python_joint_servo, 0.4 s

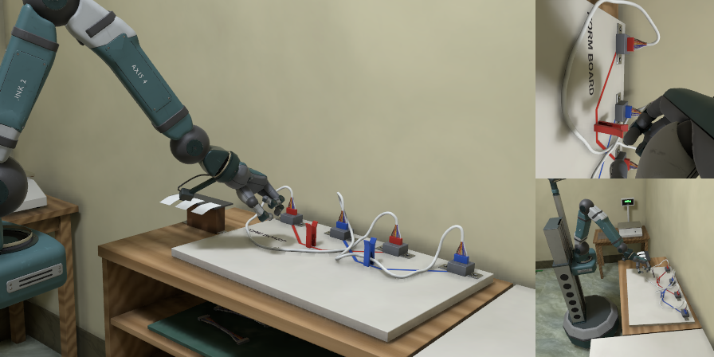R joints 34 14 131 -20 -59, 488 -311 98, 12 -70 -71, 99 16 0, 11, tips 17 28 107, 18 65 108, 6 43 74. Torso joints 478. Base. Camera -618 -1063 505, 80 56 -24, 58 -82 2
arm.servo_j([0.589, 0.238, 2.280, -0.347, -1.024])
arm.gripper.move(0.011)
arm.move_thumb(0.017, 0.028, 0.107)
arm.move_index(0.018, 0.065, 0.108)
arm.move_middle(0.006, 0.043, 0.074)
torso.move(0.478)
base.move(0.000, 0.000, 0.000)

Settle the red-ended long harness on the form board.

arm.servo_j([0.564, 0.205, 2.336, -0.381, -1.043])
arm.move_middle(0.006, 0.043, 0.075)
